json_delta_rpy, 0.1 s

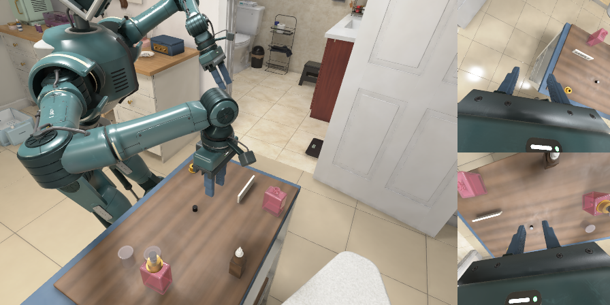R 434 -425 178, -1 1 -100, -54 -84 0, 34. L 465 28 242, 48 -21 -85, -34 -94 4, 57. Base. Camera 428 -904 637, 6 80 -60, 100 -3 5

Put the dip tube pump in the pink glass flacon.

{"right": {"position": {"x": 9.8, "y": -19.3, "z": -5.3}, "rotation": {"roll": 0.2, "pitch": -0.4, "yaw": -1.8}}}
